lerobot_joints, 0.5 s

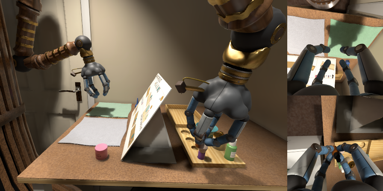R joints 48 74 -108 66 98 -67 -21, 741 -356 135, -8 25 -97, 80 59 8, 19, tips 0 -19 178, 21 0 178, 0 20 178, -19 0 178. L joints -13 -25 -7 137 -7 -97 -31, 393 140 138, 28 -1 -96, -64 74 -19, 52, tips 0 36 179, 36 0 179, 0 -36 179, -35 0 179. Torso joints 663. Base. Camera 505 -675 349, 17 95 -27, 99 -17 4
{"right_j1.pos": 47.8, "right_j2.pos": 73.7, "right_j3.pos": -108.1, "right_j4.pos": 65.9, "right_j5.pos": 97.8, "right_j6.pos": -67.0, "right_j7.pos": -20.8, "right_grip.pos": 10, "right_thumb_x.pos": 0.0, "right_thumb_y.pos": -18.7, "right_thumb_z.pos": 178.2, "right_index_x.pos": 20.6, "right_index_y.pos": 0.3, "right_index_z.pos": 178.2, "right_middle_x.pos": 0.0, "right_middle_y.pos": 20.0, "right_middle_z.pos": 178.2, "right_ring_x.pos": -19.2, "right_ring_y.pos": -0.2, "right_ring_z.pos": 178.3, "left_j1.pos": -12.6, "left_j2.pos": -24.7, "left_j3.pos": -7.0, "left_j4.pos": 137.0, "left_j5.pos": -7.4, "left_j6.pos": -96.7, "left_j7.pos": -31.3, "left_grip.pos": 27, "left_thumb_x.pos": 0.0, "left_thumb_y.pos": 35.9, "left_thumb_z.pos": 178.9, "left_index_x.pos": 35.6, "left_index_y.pos": 0.0, "left_index_z.pos": 178.7, "left_middle_x.pos": 0.0, "left_middle_y.pos": -35.6, "left_middle_z.pos": 178.7, "left_ring_x.pos": -35.3, "left_ring_y.pos": 0.0, "left_ring_z.pos": 178.7, "t1.pos": 663.4, "forward.pos": 0.0, "left.pos": 0.0, "turn_left.pos": 0.0}

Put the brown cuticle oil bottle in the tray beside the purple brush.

{"right_j1.pos": 35.1, "right_j2.pos": 71.7, "right_j3.pos": -106.4, "right_j4.pos": 56.2, "right_j5.pos": 97.5, "right_j6.pos": -64.9, "right_j7.pos": -17.8, "right_grip.pos": 2, "right_thumb_x.pos": 0.0, "right_thumb_y.pos": -1.0, "right_thumb_z.pos": 167.4, "right_index_x.pos": -5.3, "right_index_y.pos": 0.2, "right_index_z.pos": 162.3, "right_middle_x.pos": 1.0, "right_middle_y.pos": -6.0, "right_middle_z.pos": 162.3, "right_ring_x.pos": 6.7, "right_ring_y.pos": -0.4, "right_ring_z.pos": 162.3, "left_j1.pos": -12.6, "left_j2.pos": -24.8, "left_j3.pos": -7.2, "left_j4.pos": 137.0, "left_j5.pos": -7.6, "left_j6.pos": -96.6, "left_j7.pos": -31.2, "left_grip.pos": 27, "left_thumb_x.pos": 0.0, "left_thumb_y.pos": 35.9, "left_thumb_z.pos": 178.9, "left_index_x.pos": 35.9, "left_index_y.pos": 0.0, "left_index_z.pos": 178.8, "left_middle_x.pos": 0.0, "left_middle_y.pos": -35.9, "left_middle_z.pos": 178.8, "left_ring_x.pos": -35.6, "left_ring_y.pos": 0.0, "left_ring_z.pos": 178.8, "t1.pos": 663.8, "forward.pos": -0.2, "left.pos": -0.1, "turn_left.pos": 0.0}
